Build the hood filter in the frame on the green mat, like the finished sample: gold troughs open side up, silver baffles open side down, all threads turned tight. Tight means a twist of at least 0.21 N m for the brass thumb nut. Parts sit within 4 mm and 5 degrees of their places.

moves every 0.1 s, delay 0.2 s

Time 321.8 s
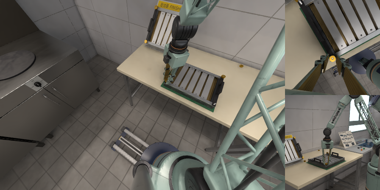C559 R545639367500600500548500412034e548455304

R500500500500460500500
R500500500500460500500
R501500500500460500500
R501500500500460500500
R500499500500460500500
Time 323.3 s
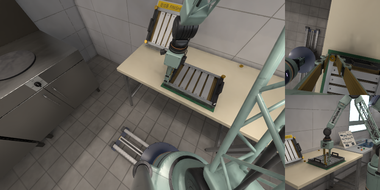C559 R545639367500600500535500594035e548455304

R499500500500460500500
R500500500500461500500
R500500500500460500500
R500500500500460500500
R500500500500460500500
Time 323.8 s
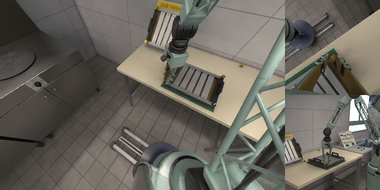C559 R545639367500600500461500592034e548455305

R500500500500460500500
R500500500500463500500
R500500500500477500500
hold
hold
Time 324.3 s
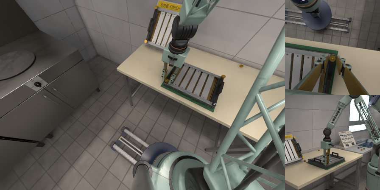C559 R545639367500600500410500543034e548455304

R500500500500500500482
hold
hold
hold
R500500500500503500500
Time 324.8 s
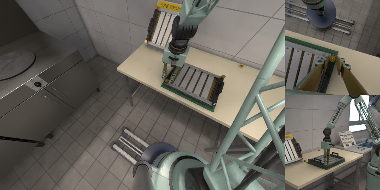C559 R545639367500600500409500541026e548455304

R500500500500517500500
R500500500500532500500
R500500500500539500500
R500500500500540500500
R500500500500540500500
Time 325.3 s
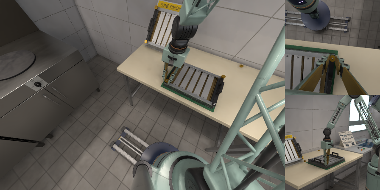C559 R545639367500600500426500568025e548455305

R500500500500540500500
R500500500500539500500
R500500500500539500500
R500500500500540500500
R500500500500540500500
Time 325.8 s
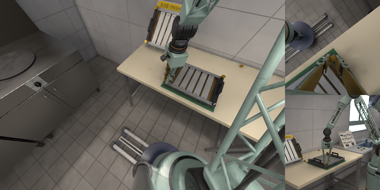C559 R545639367500600500493500600025e548455305

R500500500500540500500
R500500500500539500500
R500500500500539500500
R500499500500540500500
R500499500500540500500
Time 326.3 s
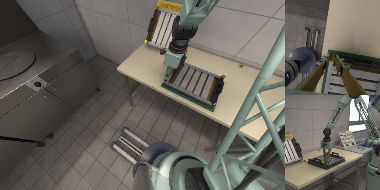C559 R545639367500600500563500578025e548455305

R500499500500540500500
R500499500500540500500
R500499500500539500500
R500499500500539500500
R500499500500540500500
